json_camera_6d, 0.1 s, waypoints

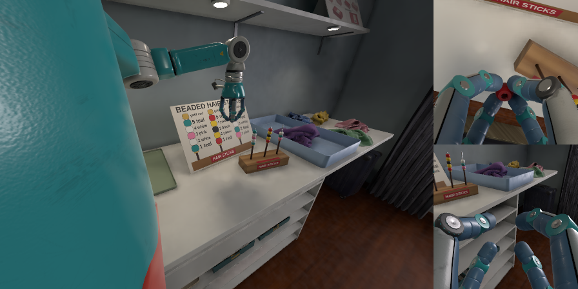R 223 224 136, 44 -42 80, 64 76 5, 30, tips 0 -22 123, 22 0 123, 0 21 123, -22 0 123. L 56 -100 545, -1 88 48, -4 -48 88, 12, tips 0 11 123, 13 0 123, 0 -14 123, -12 0 123. Base. Head 58 28. Camera 408, 0 -88 -47
{"right": {"position": [0.223, 0.224, 0.136], "rotation": [0.630, -0.491, -0.602, 0.643, 0.764, 0.049], "gripper": 0.030, "thumb": [0.000, -0.022, 0.123], "index": [0.022, 0.000, 0.123], "middle": [0.000, 0.021, 0.123], "ring": [-0.022, 0.000, 0.123]}, "left": {"position": [0.056, -0.100, 0.545], "rotation": [-0.999, 0.015, -0.040, -0.042, -0.477, 0.878], "gripper": 0.012, "thumb": [0.000, 0.011, 0.123], "index": [0.013, 0.000, 0.123], "middle": [0.000, -0.014, 0.123], "ring": [-0.012, 0.000, 0.123]}, "base": [0.000, 0.000, 0.000], "head": [1.014, 0.488]}

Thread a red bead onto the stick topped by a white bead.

{"right": {"position": [0.223, 0.224, 0.136], "rotation": [0.636, -0.482, -0.603, 0.637, 0.769, 0.057], "gripper": 0.029, "thumb": [0.000, -0.022, 0.123], "index": [0.021, 0.000, 0.123], "middle": [0.000, 0.021, 0.123], "ring": [-0.021, 0.000, 0.123]}, "left": {"position": [0.124, -0.110, 0.565], "rotation": [-0.991, -0.064, 0.120, 0.136, -0.470, 0.872], "gripper": 0.000, "thumb": [0.000, 0.007, 0.121], "index": [0.007, 0.000, 0.120], "middle": [0.000, -0.008, 0.120], "ring": [-0.006, 0.000, 0.120]}, "base": [0.001, 0.000, 0.000], "head": [1.010, 0.488]}
